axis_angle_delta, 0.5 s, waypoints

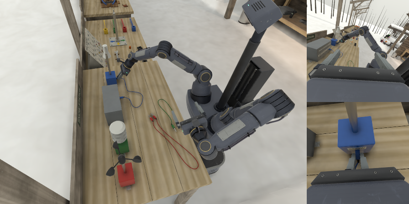R 644 -499 48, 61 0 -79, 0 -100 0, 13. L 371 173 366, 2 -100 -7, -97 -3 25, 110. Base. Camera 668 622 1010, -19 -62 -76, -97 26 3

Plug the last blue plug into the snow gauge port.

right position: -0.2 0.0 0.0; rotation: -0.11 -0.99 0.03 1.3; gripper: 0.0
left position: 0.2 -0.1 -0.1
base: 0.1 0.0 0.1
